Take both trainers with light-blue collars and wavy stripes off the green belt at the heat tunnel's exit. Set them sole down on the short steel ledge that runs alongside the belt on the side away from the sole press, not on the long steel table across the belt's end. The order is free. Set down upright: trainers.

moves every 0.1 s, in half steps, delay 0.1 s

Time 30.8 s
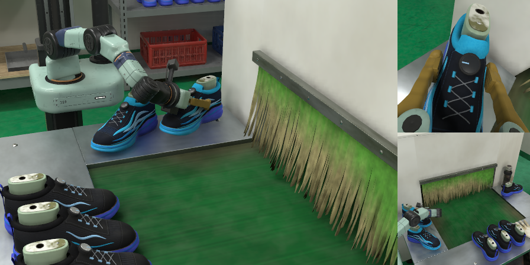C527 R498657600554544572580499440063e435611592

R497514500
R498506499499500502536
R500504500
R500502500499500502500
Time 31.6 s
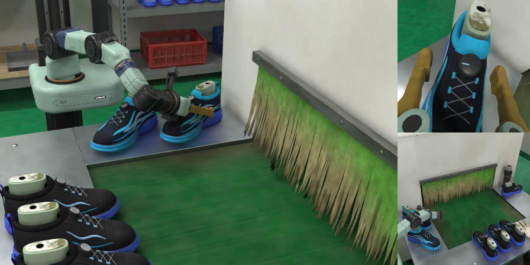C527 R498661600553544573581500441090e435615592

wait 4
R500500500
hold
hold
R497468495
R492432491
R487412484500502500500
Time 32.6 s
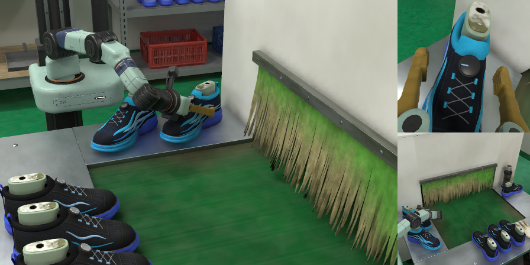C527 R498659600553544572581500441100e435613592

R484406478502504501500
R482410474503504500500
R481418476503506500500
R483430477503506500500
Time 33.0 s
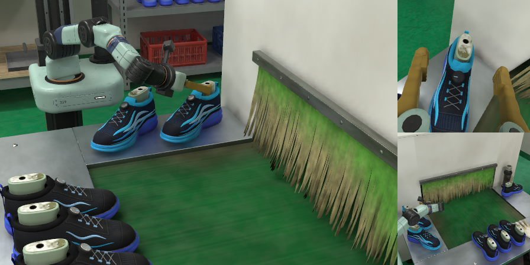C527 R495640595554544571579500439100e431605592

R486438480501506498500
R487448481500506497500
R489456485498506499500
R494476492
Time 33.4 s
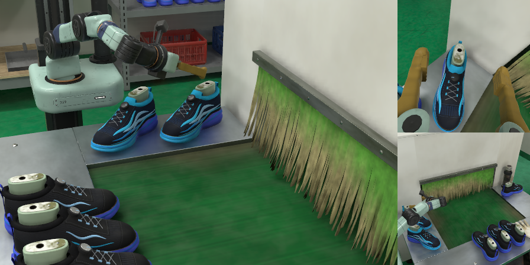C527 R491627591558544569576500435100e427601592

R498492499
R500500500
hold
hold
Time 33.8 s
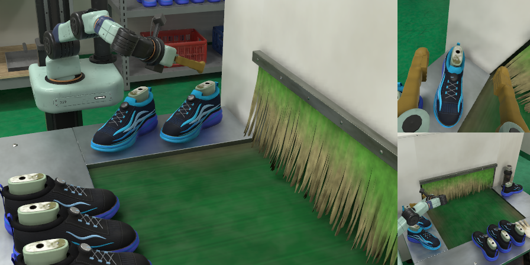C527 R491624590559544567575500434100e427600592

hold
hold
hold
hold
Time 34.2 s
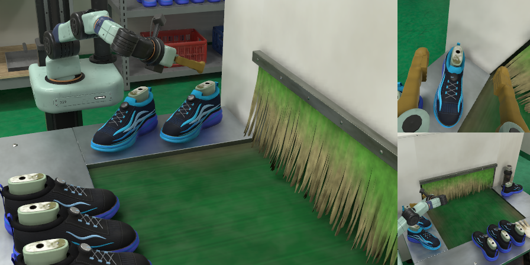C527 R491624590559544568575500434100e427600592

hold
hold
hold
hold
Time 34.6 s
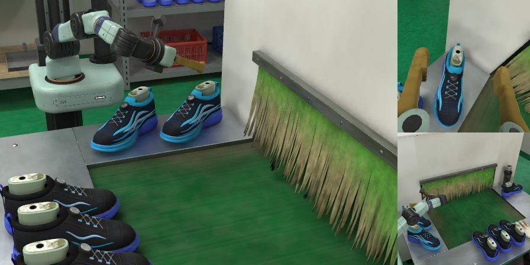C527 R491624590559544568575500434100e427600592

done
